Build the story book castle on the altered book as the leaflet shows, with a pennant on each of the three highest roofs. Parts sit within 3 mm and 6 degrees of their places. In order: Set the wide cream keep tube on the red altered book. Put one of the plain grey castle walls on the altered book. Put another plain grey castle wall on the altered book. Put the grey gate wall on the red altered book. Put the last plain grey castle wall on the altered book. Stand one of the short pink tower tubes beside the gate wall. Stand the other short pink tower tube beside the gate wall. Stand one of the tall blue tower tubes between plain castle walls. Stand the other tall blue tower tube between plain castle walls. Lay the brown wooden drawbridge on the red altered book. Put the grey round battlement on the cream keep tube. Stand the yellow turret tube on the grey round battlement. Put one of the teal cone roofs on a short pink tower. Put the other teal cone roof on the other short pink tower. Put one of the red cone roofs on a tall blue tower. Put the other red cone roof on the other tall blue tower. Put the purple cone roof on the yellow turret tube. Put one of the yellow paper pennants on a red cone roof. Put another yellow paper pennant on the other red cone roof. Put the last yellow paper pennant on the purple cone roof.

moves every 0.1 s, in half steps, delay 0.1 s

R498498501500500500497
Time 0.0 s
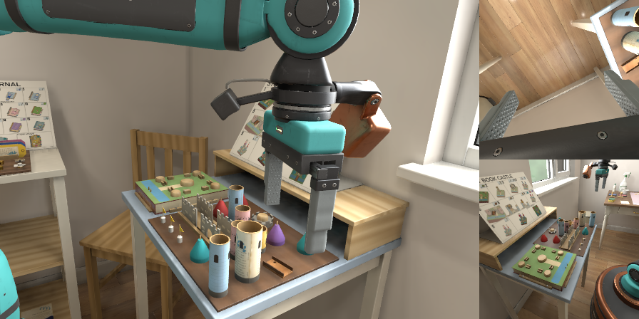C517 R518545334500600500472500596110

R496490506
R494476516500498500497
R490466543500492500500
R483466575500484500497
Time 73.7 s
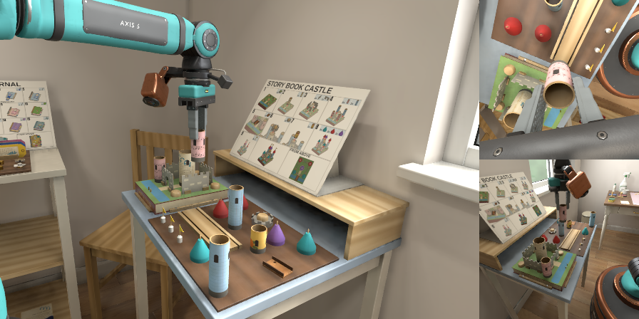C517 R471546450501600499467499406035

R402532586503492501500
R424566564503494501500
R452598539
R479616517501498502500
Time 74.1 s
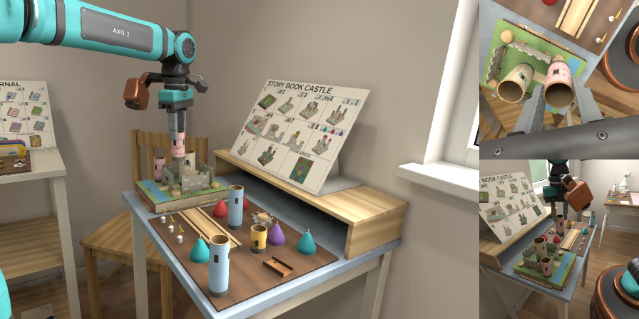C517 R458554462501600499470499404035

R492614506
R497590499
R497562499
R498534496
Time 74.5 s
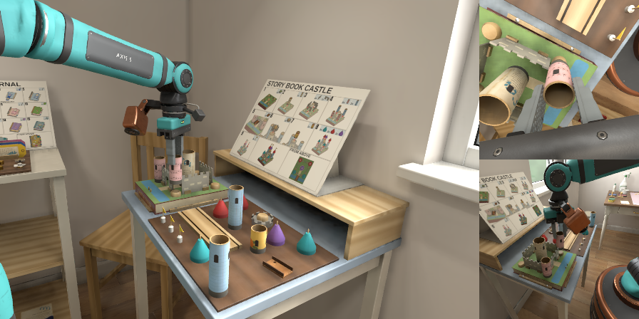C517 R457571463500600499471499404035

hold
hold
hold
R497500499
R497504499
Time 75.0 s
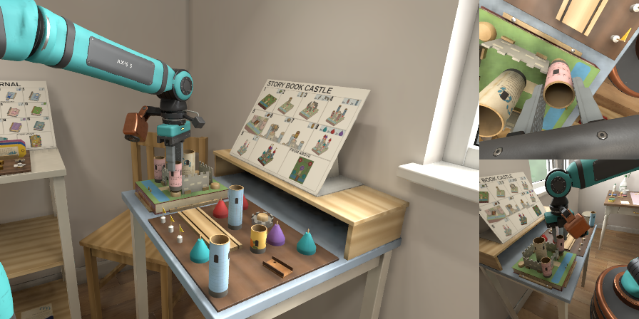C517 R457573463500600499471499404035

R497510499
R499514498
R499516498
R499518498
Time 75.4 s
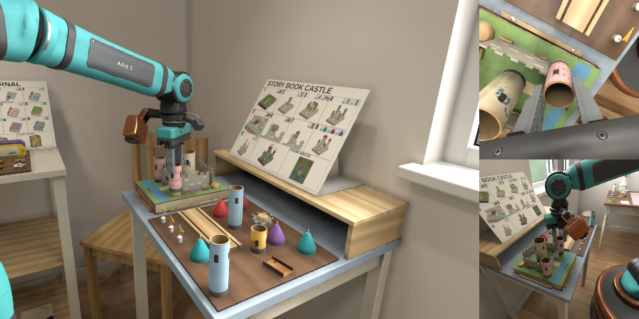C517 R457575463500600499471499404035

R499518498
R499518498
hold
hold
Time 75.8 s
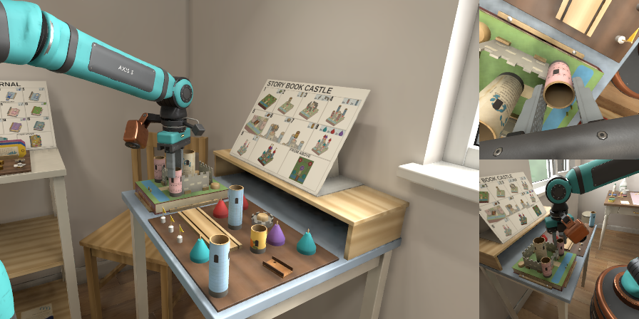C517 R457578463500600499471499404035

hold
hold
R499498498500498500510
hold
hold
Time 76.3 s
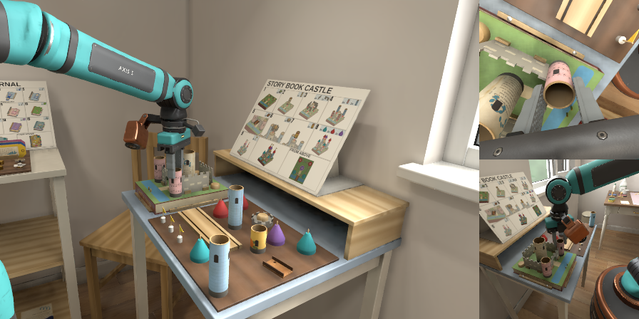C517 R457579463500600499471499404045

hold
R499494498
R499478498
R498456496
R501422488502502499500
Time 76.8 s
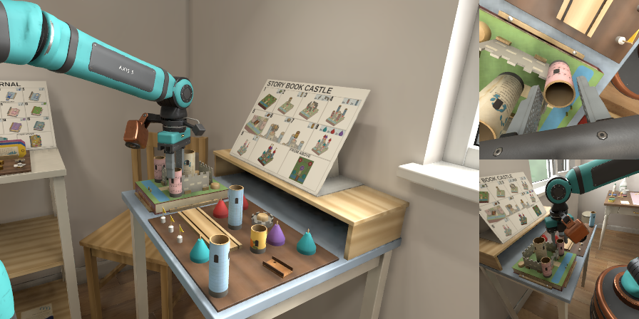C517 R457576463500600499472499404045

R507402474500504500500
R521408443500510500500
R535434412500514500500
R544464385500518500500
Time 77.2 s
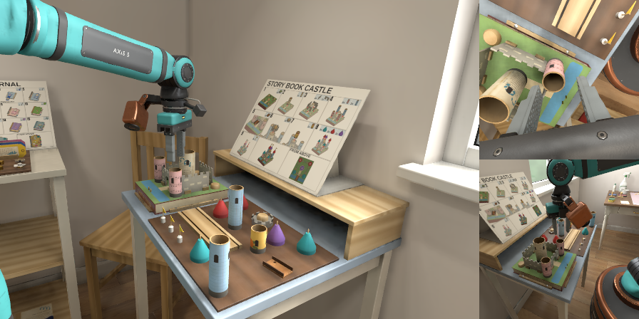C517 R460562456500600499468500405045

R550484374499520498505
R551494371499522498500
R551498371499522498500
R550500369500522500500
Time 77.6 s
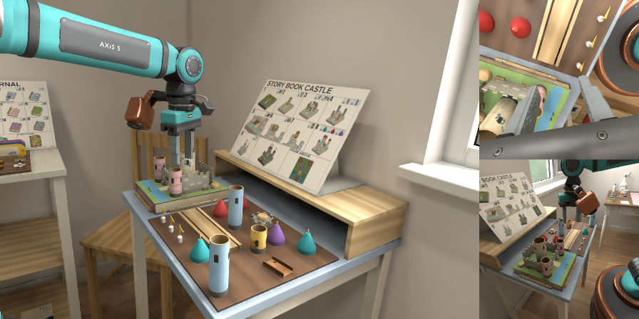C517 R468560436500600500457500410050

R550500369500520500500
R552500370497520499500
R552498370497520499500
R552500370497522499500
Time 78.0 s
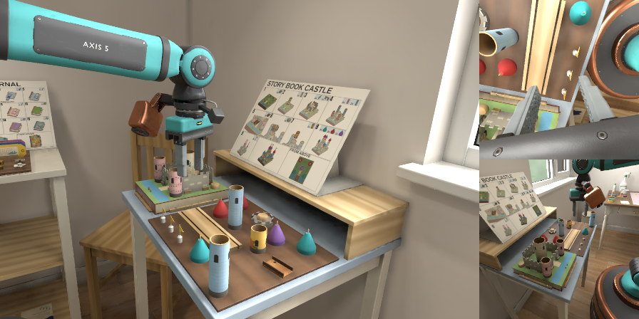C517 R476560415500600500447500415050

R551500371499522498500
R551500371499522498500
R551500371499522498500
R552504370497522499500
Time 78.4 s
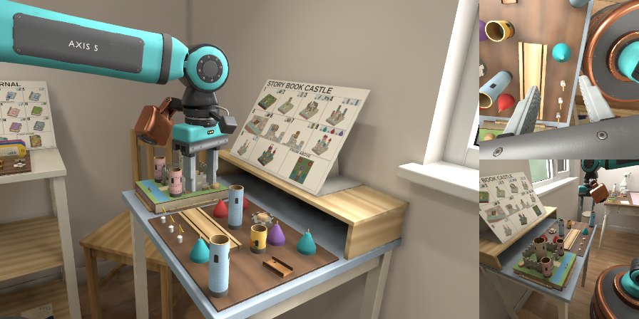C517 R485560394500600501437501423050

R552510373497520499500
R545526387497518499500
R537542407497514499500
R524548439497510499500
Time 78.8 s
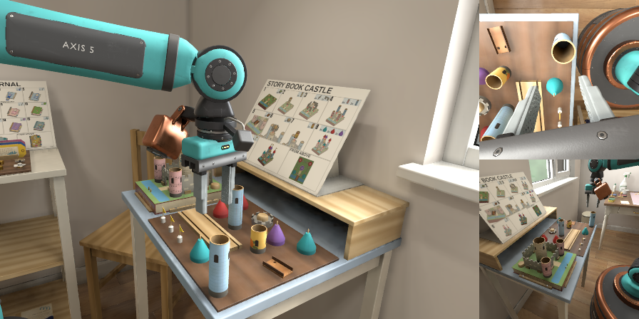C517 R493563375500600501429501430050

R512546465
R503530488
hold
hold
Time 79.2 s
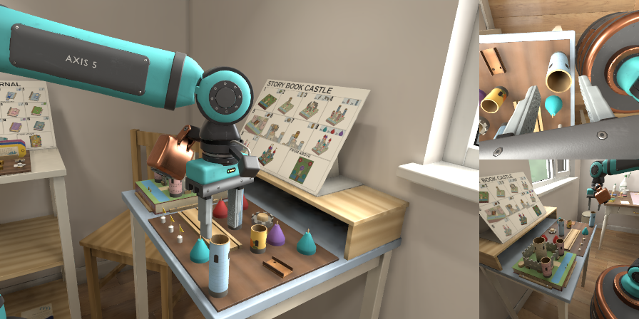C517 R494569370500600500427500431050

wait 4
R498500501
hold
hold
hold
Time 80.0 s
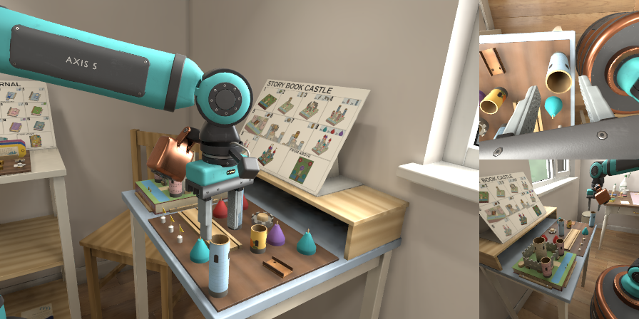C517 R494570371500600500427500431050

R499512498
R499526498
R499540498
R500542500
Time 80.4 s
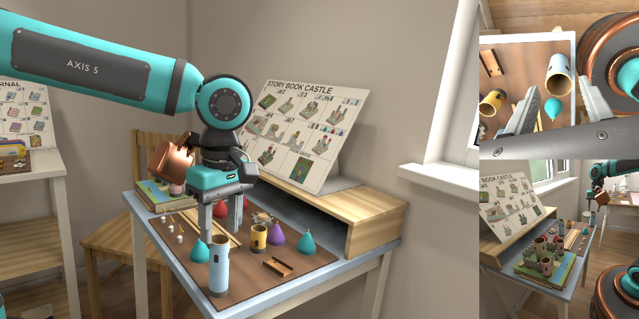C517 R494573370500600500427500431050

R498536501
R498528501
R497516499
hold
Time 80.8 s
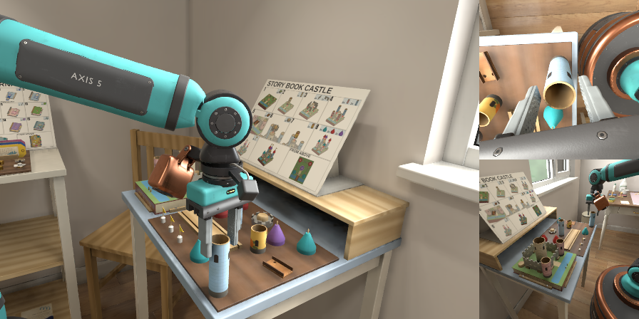C517 R494579371500600500427500431050

hold
R498498501500500500497
hold
R498498501500500500497
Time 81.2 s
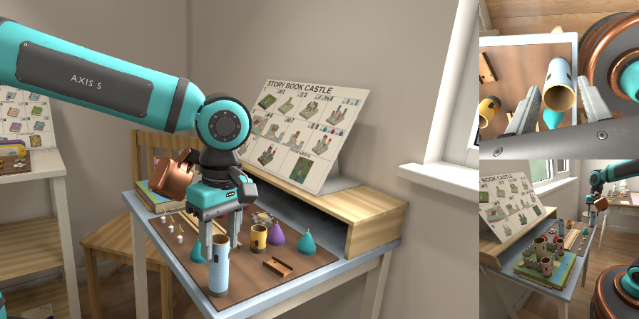C517 R494579371500600500427500431047

hold
R497498499500500500497
hold
R499498498500500500497
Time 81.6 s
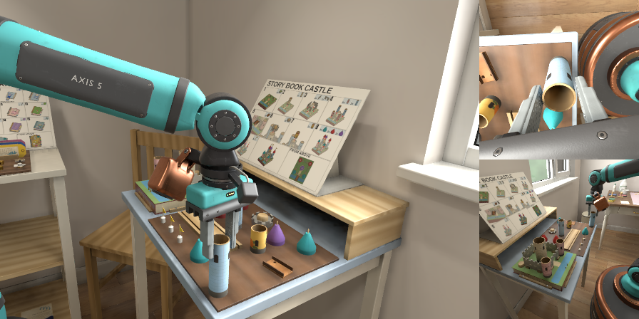C517 R494579371500600500427500431041

hold
R499498498500500500497
hold
R498498501500500500497
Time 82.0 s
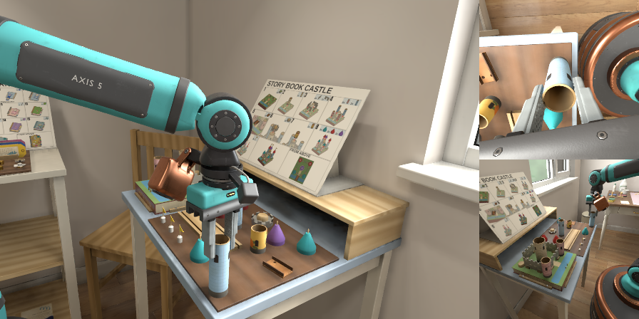C517 R494579370500600500427500431035

hold
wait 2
R497478499
R498452501
R497414504
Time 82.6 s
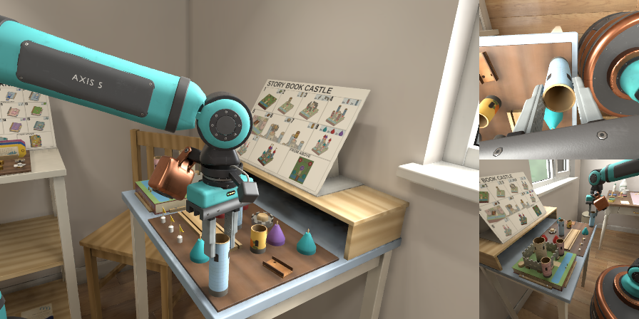C517 R494577371500600500427500431035

R496386511
R493370526
R489366541
R486376562
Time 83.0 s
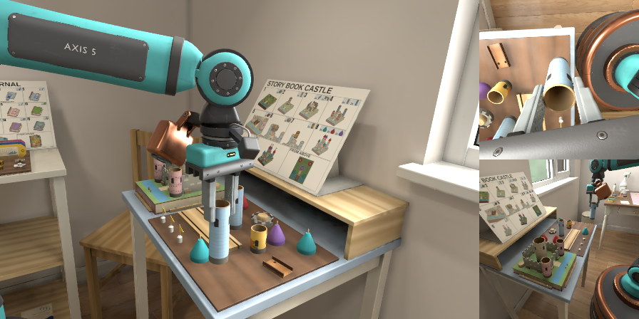C517 R494557374500600500427500431035

R482386582
R478406602
R474424617
R471446628
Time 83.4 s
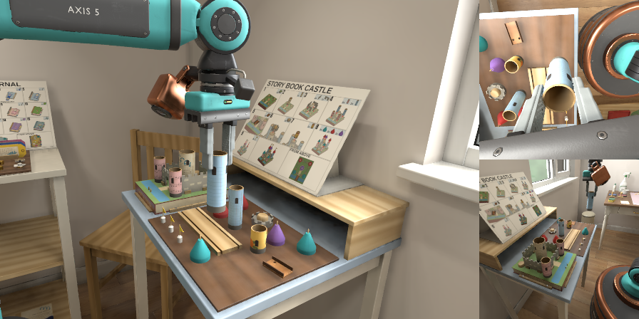C517 R491541389500600499427500431035

R470462635
R468478640
R469488642
R468494645
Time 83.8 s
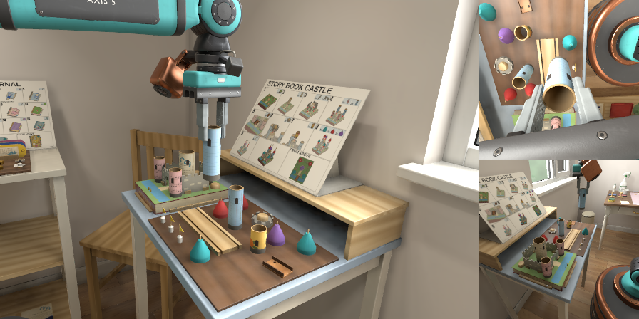C517 R486536411500600499427499431035

R468498645
R467498643
R467500643
R469500642
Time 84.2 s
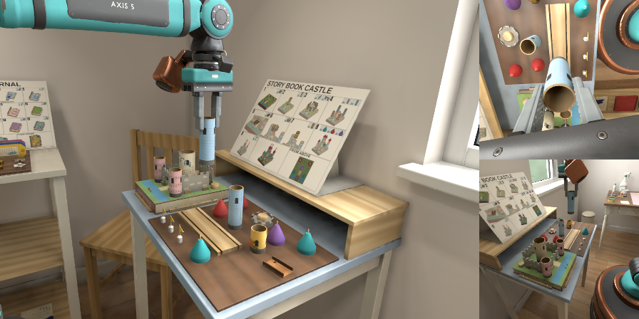C517 R481535434500600499427499431035

R470500644
R470500644
R468500645
R467500643502500499500
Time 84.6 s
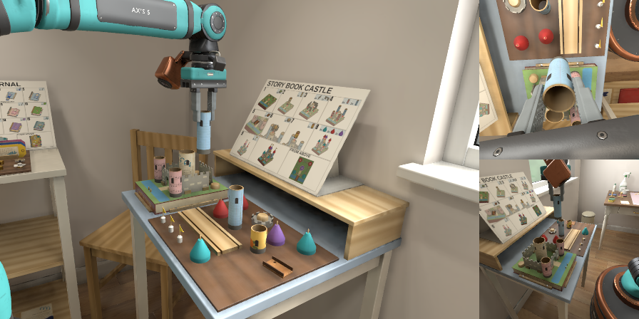C517 R477535458500600499427499431035

R467500643
R469500642
R469500642
R469500642
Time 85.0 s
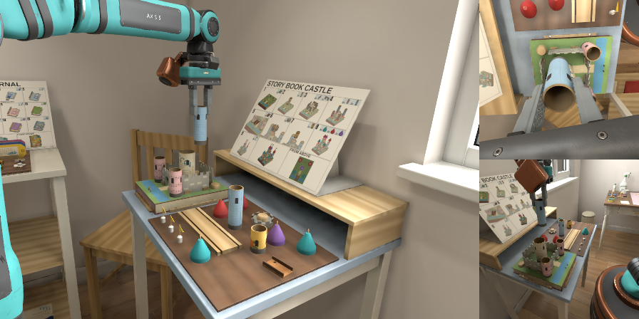C517 R472536481501600499427499431035

R469504642
R470522635
R474548620
R481586580
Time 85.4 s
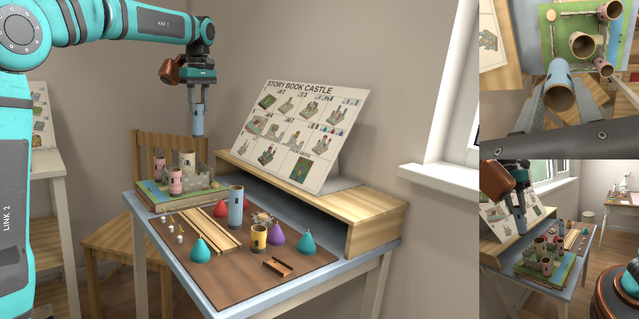C517 R467538504500600499427499431035

R489614541
R494626512
R498618501
R499594498
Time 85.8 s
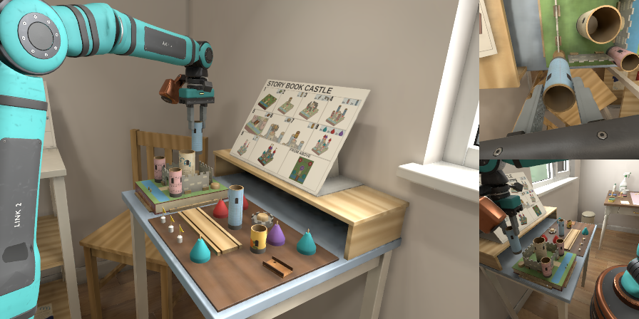C517 R466558509500600499427499432035

R499566498
R498536496
hold
hold
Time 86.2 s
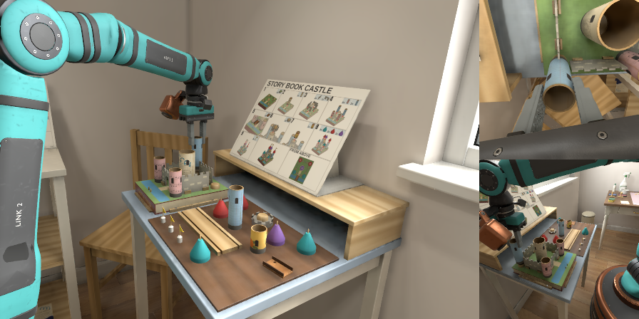C517 R466567509500600499427500431035

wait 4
R500496496
hold
hold
R499496498
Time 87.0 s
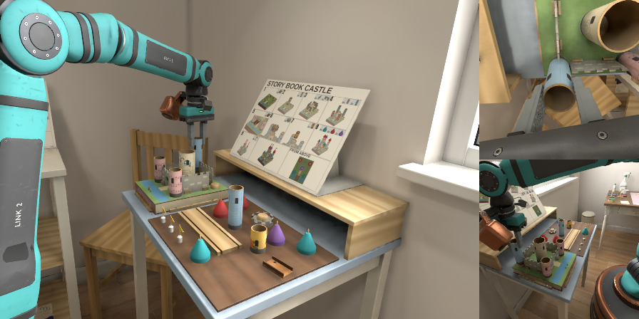C517 R466567509500600499427500431035

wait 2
R496500497
R496502497
R496506497
R499510498
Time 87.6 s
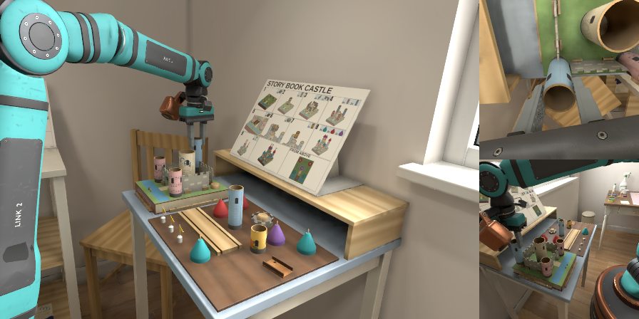C517 R466567509500600499427500431035

R499512498
R499514498
R499514498
R499514498
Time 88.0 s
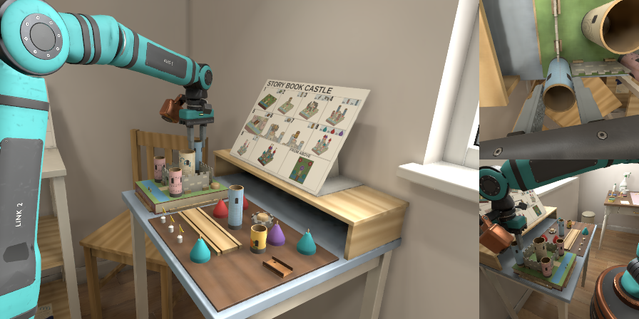C517 R466570509500600499427500431035

R499514498
R498512496
hold
hold
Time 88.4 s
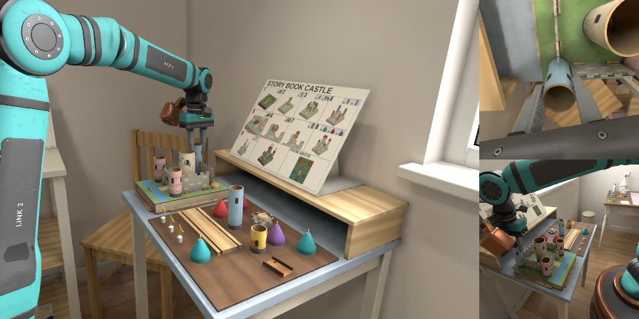C517 R466572509500600499427500431035

hold
R499498498
R499496498500500500510
hold
hold
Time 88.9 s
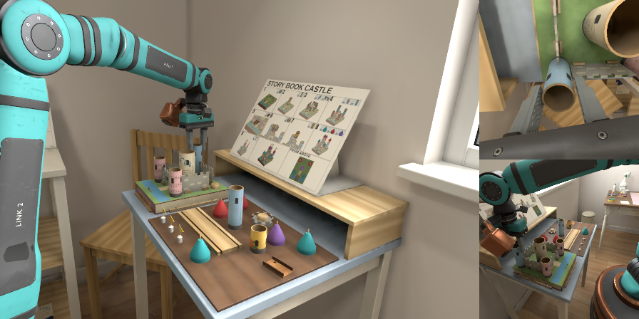C517 R466572509500600499427500431045

hold
R499494498
R499474498
R500450496
R505420482
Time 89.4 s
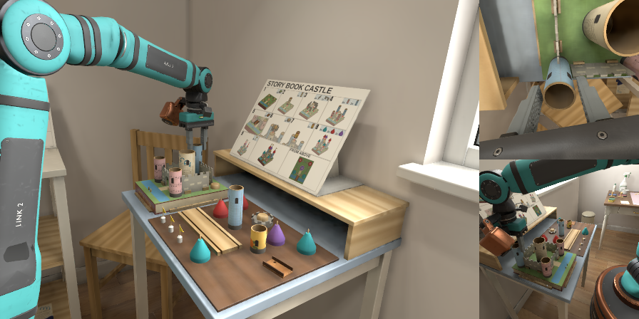C517 R466570509500600499427500431045

R515404462
R531418427
R545446396
R556476373
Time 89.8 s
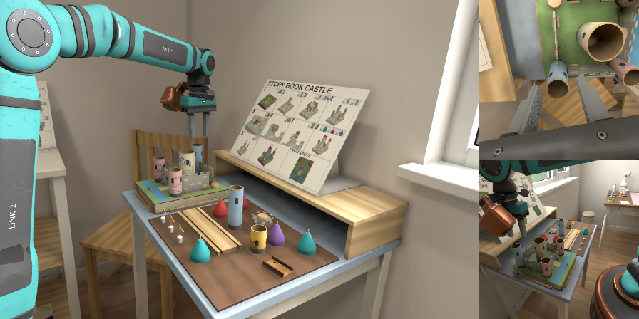C517 R470557500500600500427500431045

R561490364500500500505
R562498361
R562500361
R560498362
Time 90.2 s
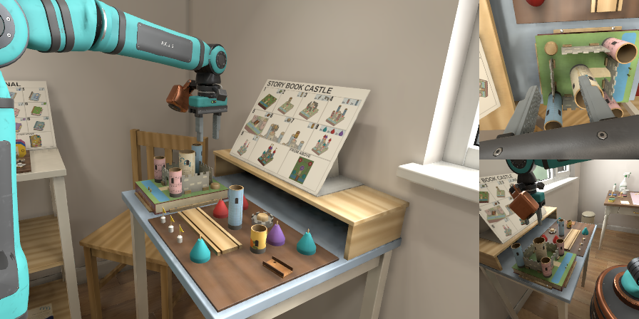C517 R480556478500600500427500431050

R560498362
R562498361
R562500363
R562506363
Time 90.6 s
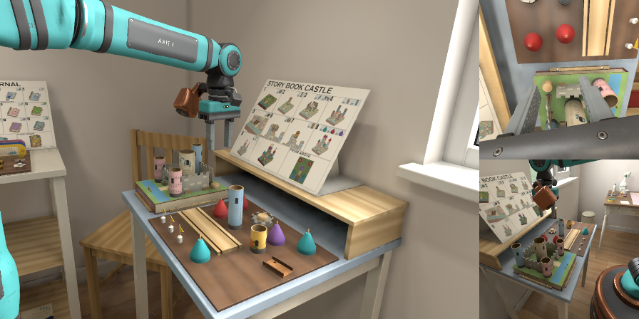C517 R490556455500600500427500431050

R559520369
R551544386
R539566410
R524570444
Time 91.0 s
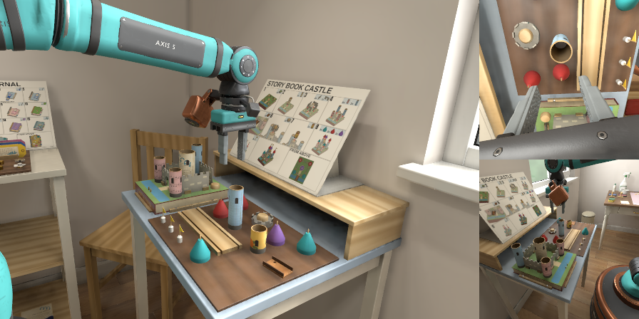C517 R499562436500600500427500431050

R512558470
R504534489
R500516496
hold
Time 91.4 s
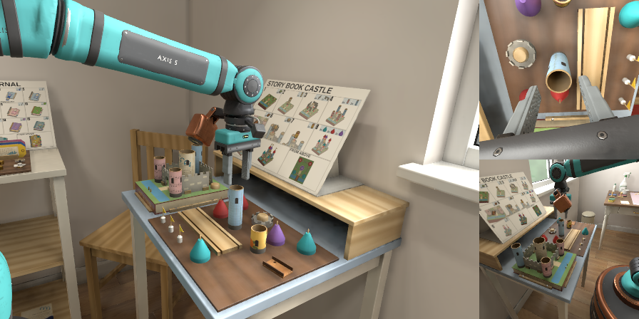C517 R501569432500600500427500431050

hold
hold
R497512499
R498526501
R498540501
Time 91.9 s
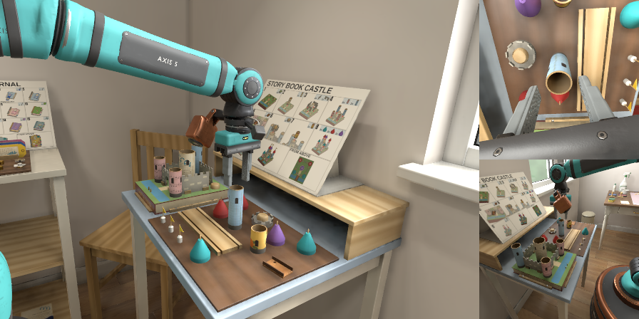C517 R501571432500600500427500431050

R500542500
R499538498
R499528498
R497518499
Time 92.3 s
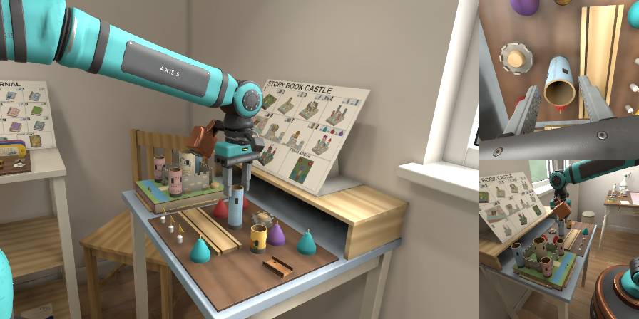C517 R501578432500600500427500431050

hold
hold
R499498498502500499497
hold
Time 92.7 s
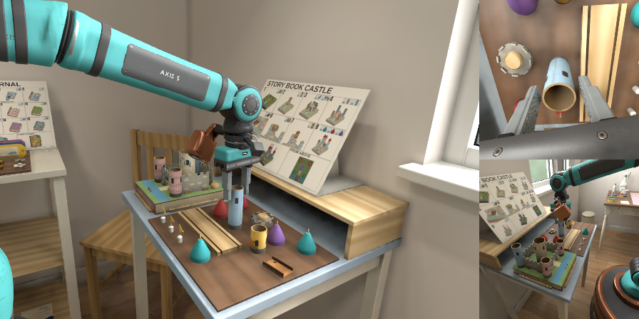C517 R501579433500600500427500431047

R499498498502500499497
hold
R499498498500500500497
hold
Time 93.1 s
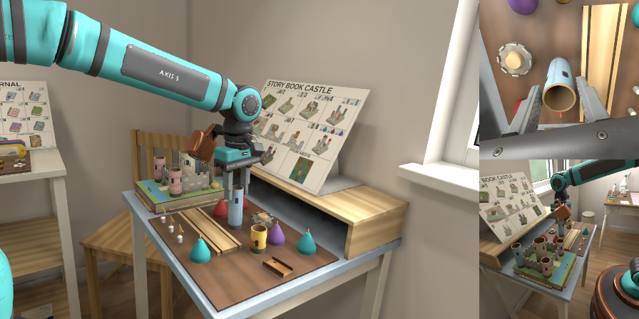C517 R501579432501600500427501431041

R499496498500500500497
hold
R497498499500500500497
R497498499
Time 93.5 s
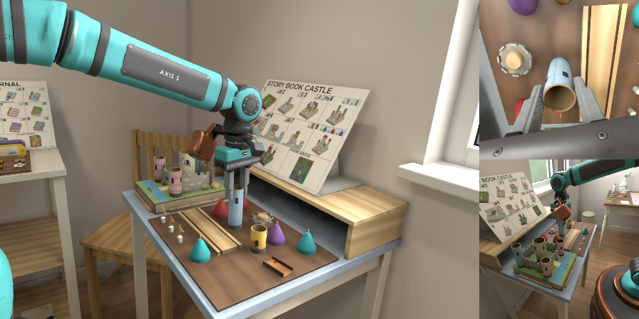C517 R501579432500600500427501431035

R497498499500500500497
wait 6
R498500501
hold
hold
R499480498
R497456499
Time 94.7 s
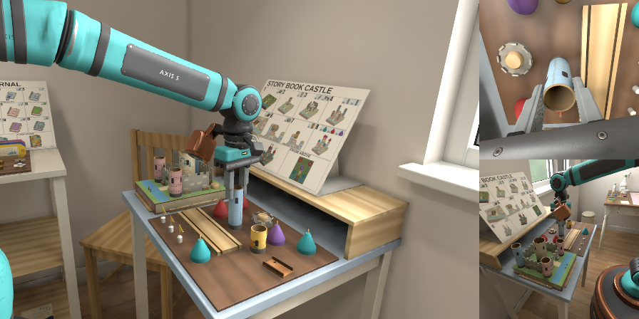C517 R501579433500600500427500431035

R497416504
R494388510
R490372525
R483370542
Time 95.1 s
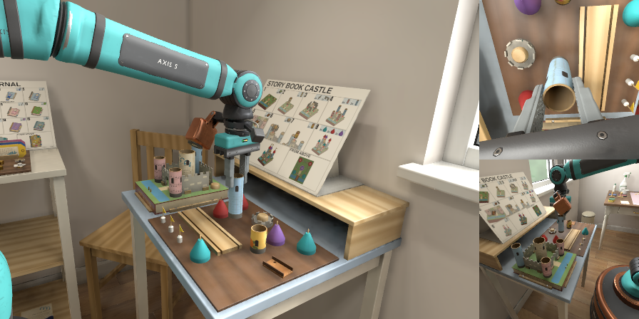C517 R501566434500600500427501431035

R475380563
R470394584
R463416602
R458436616
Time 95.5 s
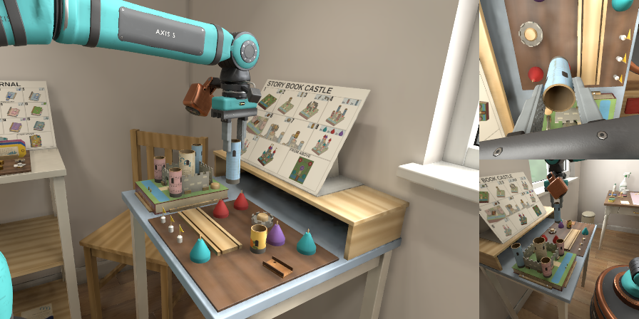C517 R497547444501600500427501431035

R454458625
R452474630
R452498630
R456522624
